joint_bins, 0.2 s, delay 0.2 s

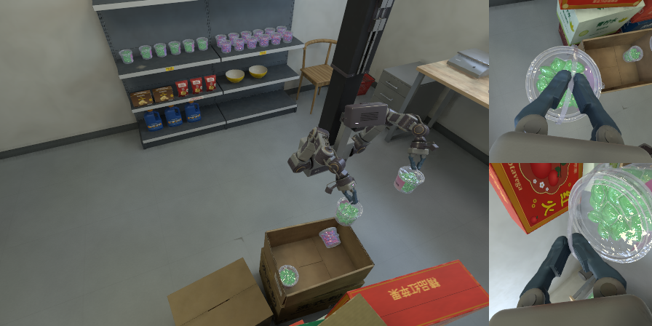R joints 170 -14 -36 82 -59 -31 -69, 473 -215 1003, 74 17 -65, -64 -14 -76, 0. L joints 170 20 41 72 45 -57 -49, 443 163 1041, 60 -35 -72, -50 -87 0, 0. Torso joints 159. Base. Camera 912 -920 1944, -64 26 -72, 38 93 0

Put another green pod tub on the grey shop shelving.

115 152 181 90 133 79 137 0 128 128 128 129 128 128 128 0 128 128 128 128
